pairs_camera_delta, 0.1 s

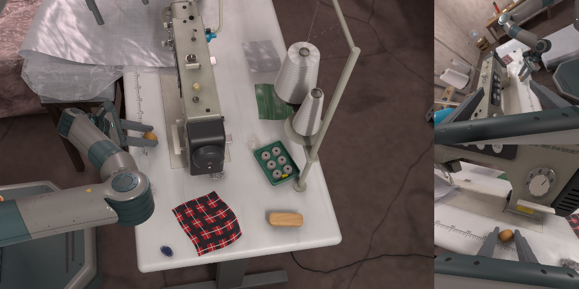R -201 -25 1477, 70 11 70, 33 82 -47, 43. L -258 -365 1321, 38 91 18, -91 34 22, 128. Camera 2053, 3 -50 -87

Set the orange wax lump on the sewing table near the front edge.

R: position x=+0 y=+0 z=+0 grip=+18 | L: position x=+0 y=+0 z=+0 rotation rx=+0.1 ry=+0.1 rz=+0.0
